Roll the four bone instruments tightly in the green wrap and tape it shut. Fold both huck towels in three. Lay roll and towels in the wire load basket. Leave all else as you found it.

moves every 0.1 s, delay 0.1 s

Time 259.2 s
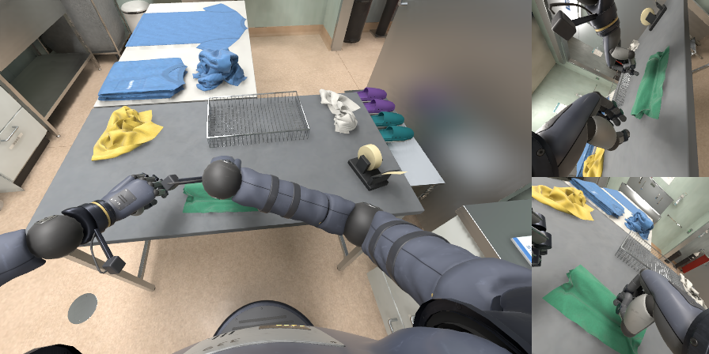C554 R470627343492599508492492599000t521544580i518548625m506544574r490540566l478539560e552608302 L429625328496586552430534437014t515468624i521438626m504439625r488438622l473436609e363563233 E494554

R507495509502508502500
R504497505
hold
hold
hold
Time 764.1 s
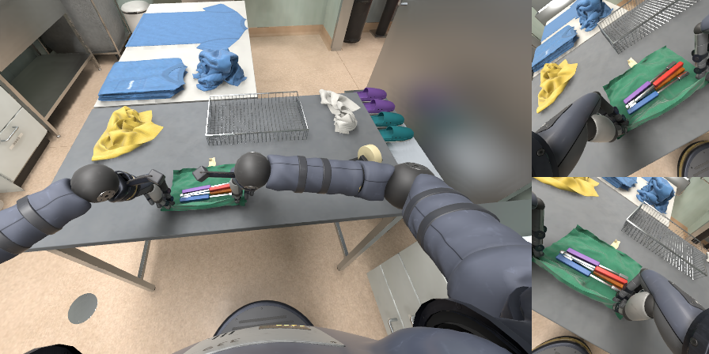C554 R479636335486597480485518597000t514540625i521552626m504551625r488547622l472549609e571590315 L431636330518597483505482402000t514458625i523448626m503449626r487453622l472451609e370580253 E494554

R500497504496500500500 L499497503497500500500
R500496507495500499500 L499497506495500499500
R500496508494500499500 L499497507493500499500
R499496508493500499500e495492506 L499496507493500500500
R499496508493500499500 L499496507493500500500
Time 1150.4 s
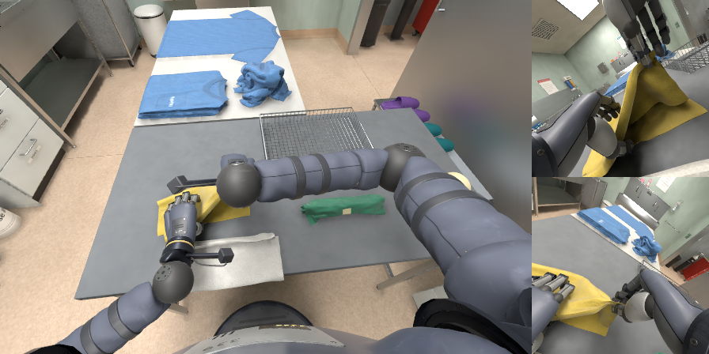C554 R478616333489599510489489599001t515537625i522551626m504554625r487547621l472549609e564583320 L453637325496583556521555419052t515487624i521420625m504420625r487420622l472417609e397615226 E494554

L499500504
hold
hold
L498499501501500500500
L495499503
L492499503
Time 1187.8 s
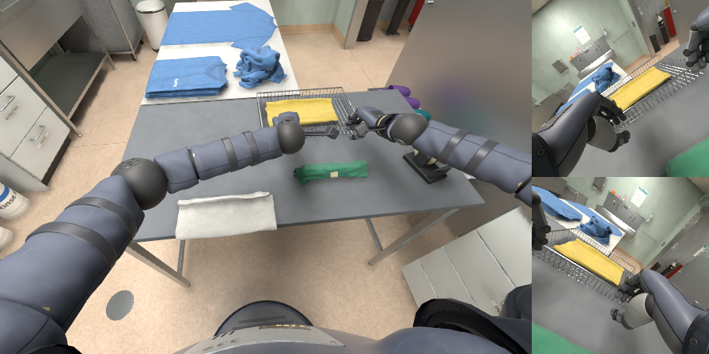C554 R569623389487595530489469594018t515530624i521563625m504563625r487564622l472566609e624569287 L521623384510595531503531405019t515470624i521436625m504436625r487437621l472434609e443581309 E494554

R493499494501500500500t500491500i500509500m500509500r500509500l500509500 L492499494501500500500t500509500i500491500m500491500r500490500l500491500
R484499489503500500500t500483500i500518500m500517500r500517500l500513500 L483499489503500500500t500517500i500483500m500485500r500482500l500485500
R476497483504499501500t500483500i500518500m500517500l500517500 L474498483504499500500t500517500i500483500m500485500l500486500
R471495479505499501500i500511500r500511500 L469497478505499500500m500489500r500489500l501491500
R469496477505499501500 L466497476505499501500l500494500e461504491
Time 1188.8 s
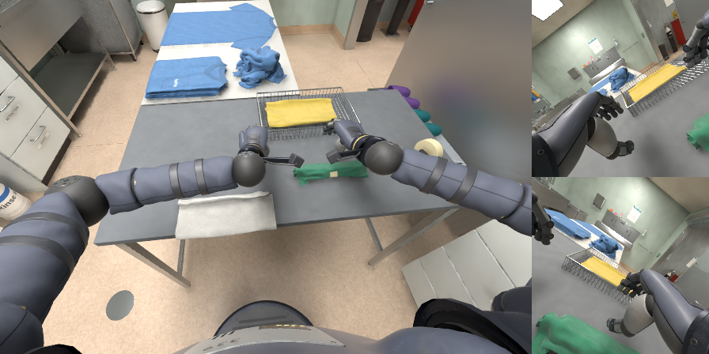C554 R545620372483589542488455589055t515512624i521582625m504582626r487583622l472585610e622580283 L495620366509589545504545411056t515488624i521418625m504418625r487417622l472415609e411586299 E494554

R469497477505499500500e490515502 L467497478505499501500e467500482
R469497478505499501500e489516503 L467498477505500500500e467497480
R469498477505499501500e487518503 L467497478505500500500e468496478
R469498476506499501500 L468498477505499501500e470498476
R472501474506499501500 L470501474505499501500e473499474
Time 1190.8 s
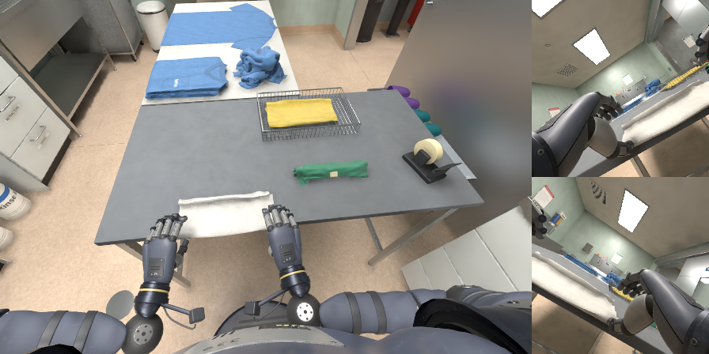C554 R502641315477558578489419557056t515512624i521582625m504582626r487583622l472585610e595618262 L446640309505558581502581442056t515488624i521418625m504418625r487417622l472415609e376592252 E494554

R499519508 L500520507
R499511510 L499513510
R499505508 L498506508
hold
hold
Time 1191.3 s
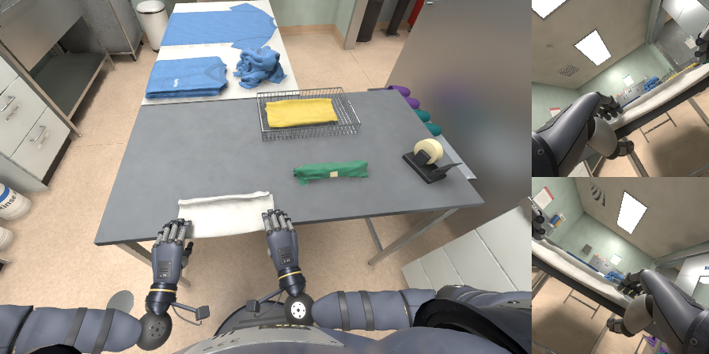C554 R501648318477557579490418556056t515512624i521582625m504582626r487583622l472585610e593619263 L446648312505557582502582443056t515488624i521418625m504418625r487417622l472415609e379595253 E494554

hold
hold
hold
R501501501 L501501501
R501503501 L501502502
R501504501 L501503502
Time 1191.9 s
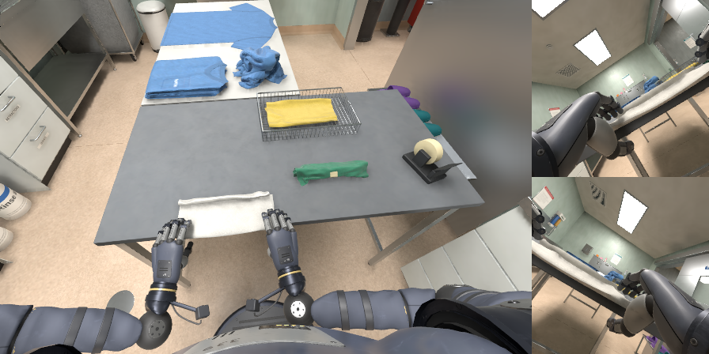C554 R502648319477557579490418556056t515512624i521582625m504582626r487583622l472585610e593619263 L446648312505557582502582443056t515488624i521418625m504418625r487417622l472415609e379595253 E494554

R500503501 L500503501
R500503501 L500504500
R500504501 L500504500
R500504501 L500504501
R500503501 L500503501
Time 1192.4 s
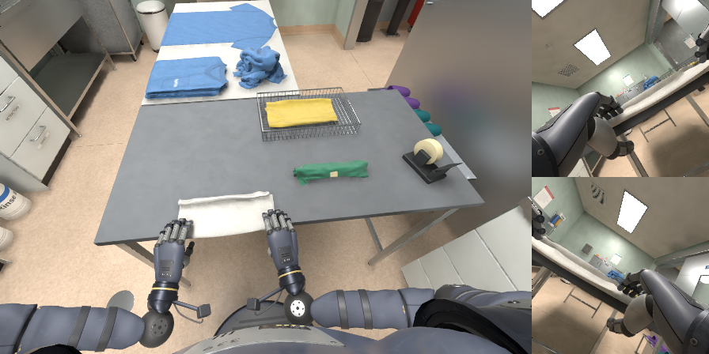C554 R502650319477557579490418556056t515512624i521582625m504582626r487583622l472585610e593619264 L446650313505557582502582443056t515488624i521418625m504418625r487417622l472415609e380596254 E494554

R500502500
R500502500 L500502500
hold
hold
L500500501499500500500
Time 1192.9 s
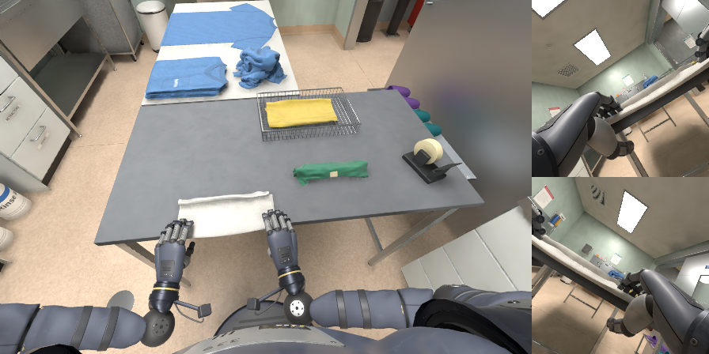C554 R502651319477557579490418556056t515512624i521582625m504584625r487583622l472585610e593619264 L446651313505557582502582443056t515488624i521418625m504417625r487417622l472415609e380596254 E494554

hold
Lm501502500
Rm500497499
hold
R500501500 L499501499
R499502499m500497500 L499502498m500502500
R499503497 L499503496
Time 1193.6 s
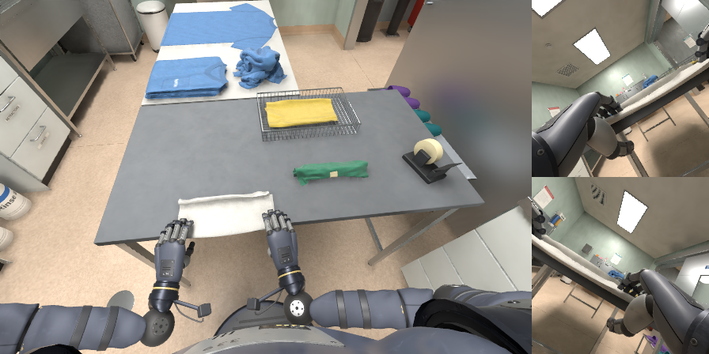C554 R502651319477557579490418556057t515511624i521583625m504584625r487583622l472585610e593619264 L446651313505557582502582443056t515489624i521418625m505417625r487417622l472415609e380596254 E494554

R500502494m500496500 L500502495m499503500
R500502493m500495500 L501502493r501501500
R501502493i500498500m500494500 L501501493
R501502493 L501501493i500501500
R501502493m500493499 L501502493i500502500m500505499r500502500
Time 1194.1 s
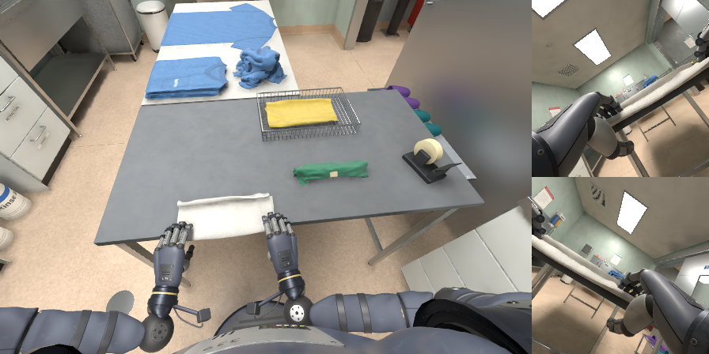C554 R502652317477557579490418556058t515511624i521584625m504585626r487583622l472585610e593620262 L446651310505557582502582443057t515489624i521417625m504416626r488416622l472415609e380597252 E494554

R501502493499499499500i500497500 L501501493
R501502493m500492499 L501501493m500506499
R500502494 L500502494
R500502496i500497500m500492499 L500502496
R500502497m501491499 Li500502501m500506500
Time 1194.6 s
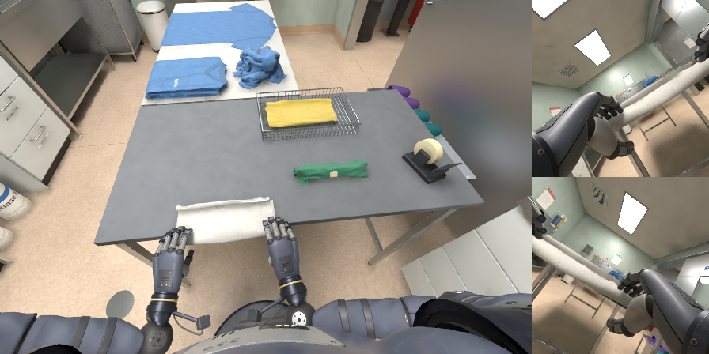C554 R502651314476557579489418556057t515511624i521583625m504584625r487583622l472585610e593620261 L446651307505557582502582443057t515489624i521417625m504416625r488417622l472415609e380597251 E494554

Ri500497500
L501502499
Rm500492499 Lm500506499
hold
L500502500i500502499
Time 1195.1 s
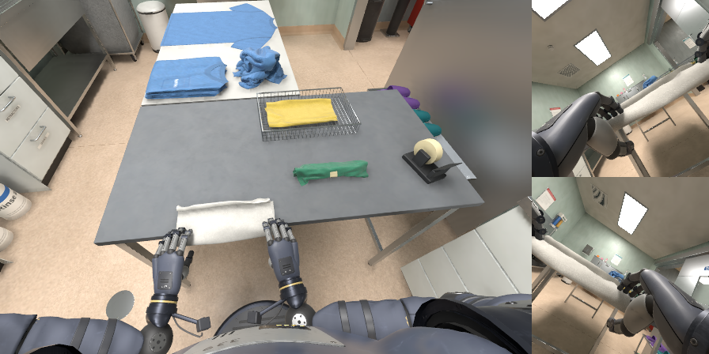C554 R502651313476557579489418556056t515511624i521582625m504583625r487583622l472585610e593620261 L446651307505557582502582443056t515489624i521418626m504417626r488417622l472415609e380597251 E494554

R500502501500500500500t500505500i500494500m500498500r500495500l500496500 L500501500500500499500t500495500i500504499m500502499r500505500l500504500
R500501502502501501500i500495500m500499500 L501500501502500499500m500501500
R500501502504501502500t500505500i500495500m499500500r500495499 L501500502504500500500t500495500i500505500r500505500l500504500
R500500502505500501500t500504500i500495500m500501500r500495499l500497500 L500500502505500500500t500496500i500505500r500505500l500504500
R500500502505500501500t500504500i500495500r500495500l500497500 L500500502506500500500t500496500i500505500m500499500r500505500l500504500
R500499502505500501500i500495500r500495500l500497500 L501499502506500500500i500505500r500505500l501504500e505505505
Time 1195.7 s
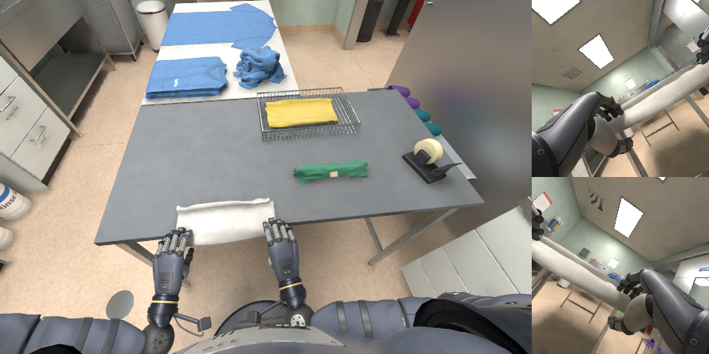C554 R502651314476551583491414550048t515517624i521578626m504583625r487576621l472580610e592620261 L446651307505551586503586449047t515483624i521423625m504418625r488422622l472421610e382599251 E494554

R499499502506500501500t500503500i500494500r500495500l500496500 L500499502505500500500t500497500i500505500r500505500l501504500
R499499502506500501500t500503500i500494500r500495500 L500499502505500500500t500497500i500505500r500506500l500504500
R500499502504500501500t500503500i500494500r500495500l501496500 L500499501504499500500t500496500i500505500r500506500l500504500
R500498501t500503500i500494499r500495500l501496500 L500498501502499500500t500496500i500505500r500506500l500504500
R500498501t500503500i500493499r500495500l500496500 L500497501501500500500t500496500i500505500r500506499l500504500
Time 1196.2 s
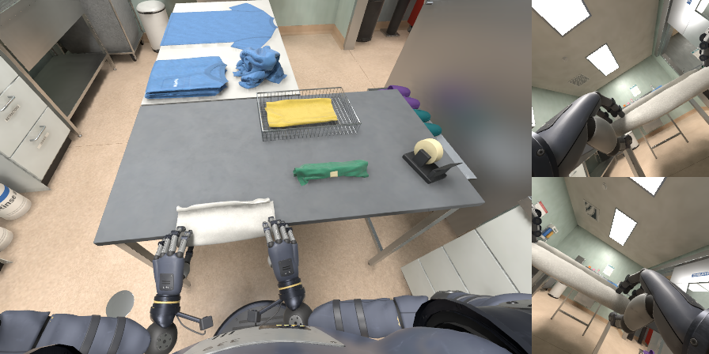C554 R502650315475543587492410542041t515522624i521572626m504584625r487569622l472574610e591621261 L446650308504543590503590457040t515478624i521429625m504417625r487428622l472427610e383601253 E494554

R500497501t500503500i500494500r500495500l500496500 L500497501t500496500i500505500r500506499l500505500
R500497501t500503500r500495500l500495500 L500497501t500496500i500505500r500506500l500505500
R500497501t500503500i499495500r500494500l500495500 L500497501t500496500i500506500r500505500l500505500
R500497501t500503500i499493499r500494500l500495500 L500497501t500496500i500506500r500505500l500506500
R500496501t500503500i500493499r501494500l500494500 L500496501t500496500i500506500r500506500l500506500
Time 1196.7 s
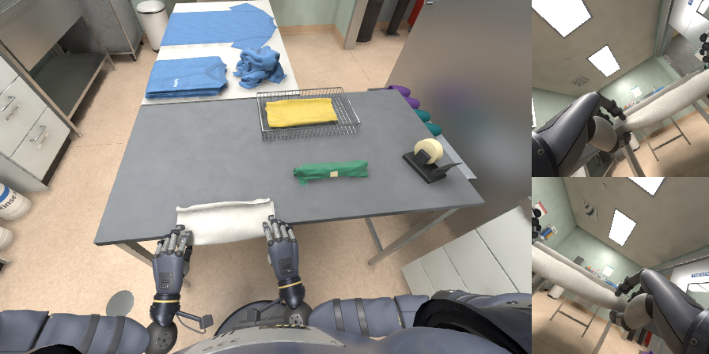C554 R502648315475543587492410543033t515526624i521565626m504584625r487562622l472567610e591620262 L446648309505543590503590457030t515472624i521437626m504417625r487436622l472435610e383600253 E494554

R500496501t500504500i500494500r501494500l500494500 L500496501t500496500i500506500r500506500l500506500
R500496500i500495500r500494500l500494500 L500496501t499496500i500506500r500506500l500506500
R500497500t499504500i500495500r500494500l500494500 L500497501t499496500i500507500r500506499l500506500
Rt499504500i500494500r500494499l500494500 Lt500496500i500507499r500506499l500506500
R500499500t500504500i500495500r500494499l500494499 L500499500t500495500i500507499r500506500l500506500
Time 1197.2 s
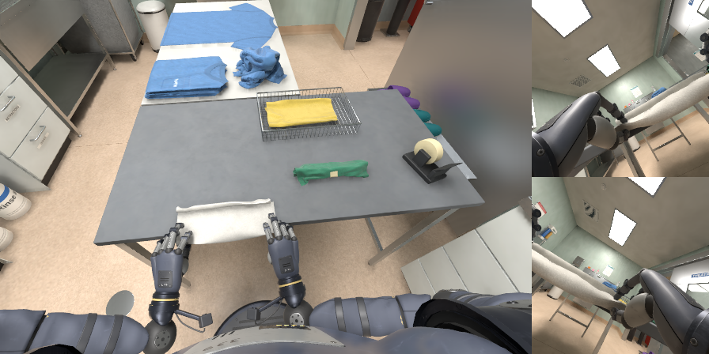C554 R502646316475543587492410543024t515531624i521557626m504584625r487553622l472558610e592620262 L446646309505543590503590457020t515467625i521445626m504417625r487444622l472444610e382599253 E494554

Rt500504500i500494500r500494499l500494499 Lt500495500i500507498r500505500l501506499
Rt500505500i500493499l501494500 Lt500494499r500506500
Rt500506500i500493498 Lt500492499r501506499
Rt500507499 Lt500494498i499503499m500501500r501492499l499493501
Rt500508499i499497499r501498499 Lt501489497i499506498m500502500l500487500
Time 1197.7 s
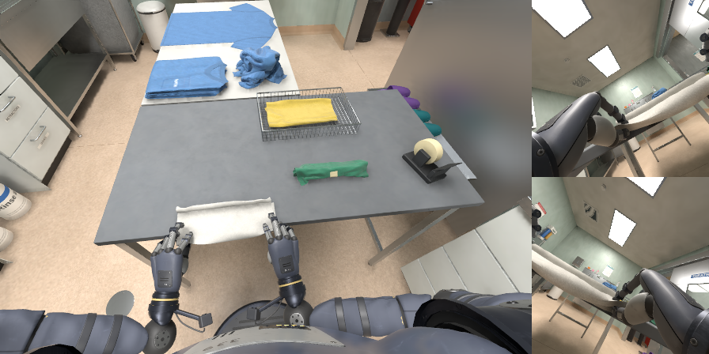C554 R502646316475543587492410542019t515533625i522551626m504584625r487549622l473549610e592620262 L446645309505542590503590457017t515465626i522449626m504417625r487448623l473451609e382599253 E494554

Rt500507498i499495499m500499500r501511499l499510500 Lt501484494i499510496m500505499r501494499
Rt501511497i499493498m500497500l500513500 Lt501484495i499511496
Rt501511496i499491497 Lr500501499
Rt501512496i499491497m500497500
Rt501513496i499490497r500499500 Lt502482493i497515494m500502500r500502499l500501500
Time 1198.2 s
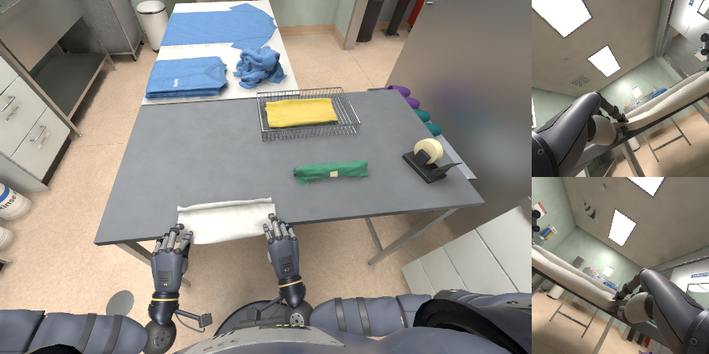C554 R502646315475543587492410543015t515536625i521552626m504581625r488560621l473561610e592620262 L446646309505543590503590457011t515460624i522447627m504422624r488441621l473438609e382599253 E494554

R499500502501500500500t501514495i499490496m500498499r500499500 L500500501t504472487i497521491m500505499r500502499
R499499503t501515495i499489496 L500500501500500501500t504470485i497523490m500506499r500502499
Rt502515495r500499500 Lt505469485r500502499l500501500
Rt502515494i498487495m500499500 Li498524489m500503500r500501500
Rt502516494i497487495l500499500 L500500501l500501500
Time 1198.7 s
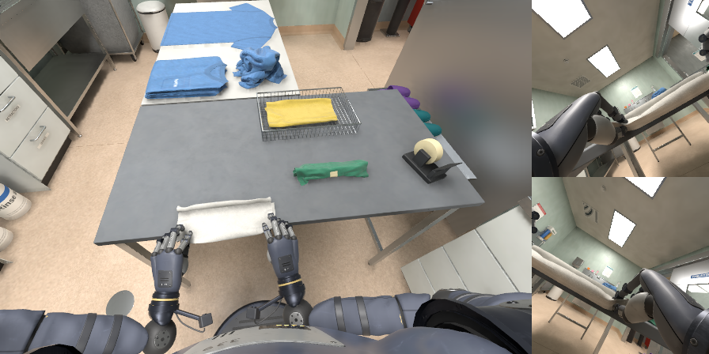C554 R501645316475542587492409542012t515539624i523552626m504579624r488558621l473562610e591620262 L446646309504543590502590457006t513458624i521446627m504428623r488444620l473439609e382599253 E494554

Rt502518493i497486494m500498500r500499500 Lt505470485l500501500
Rt503519493 Lr500501500
Rt503520493i499484494 Lm500501500l500501500
Rt503520492m500499500
Rt503521491i498482493m500499500 Lr500501500
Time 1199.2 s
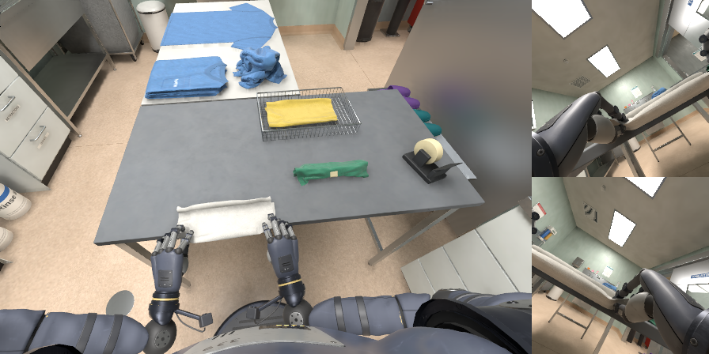C554 R501645316475542587492409542009t515541624i525553626m504577624r488557621l473561610e591620262 L447646309504543590502590457002t512454623i523445627m504429624r488444620l472441609e382599253 E494554

Rt503522491i495482493m500497500r500498499l500499500
Rt503523490 Lr500501500
Rt504524489i494482492 Lr500502500
Rt508524489i501479491m500498499
Rt509525489i502478491
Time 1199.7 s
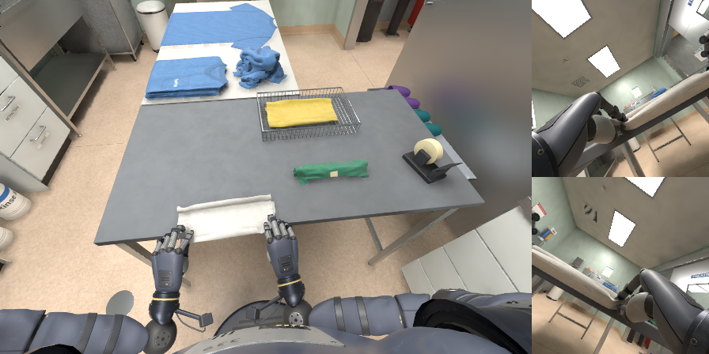C554 R501645316475542587492409542006t511542623i520553627m504573624r488556620l473560610e591620262 L447646309504543590502590457002t512454623i523445627m504430624r488446621l472441609e382599253 E494554

Rt507526488r500499500
Rt506527487i497478490m500499500
Rt506528486i497477490l500499500
Rm500499500r500499500
Rt506528486
Rr500499500
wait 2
R501498500 L499498500
R501496500e503497504 L498495500
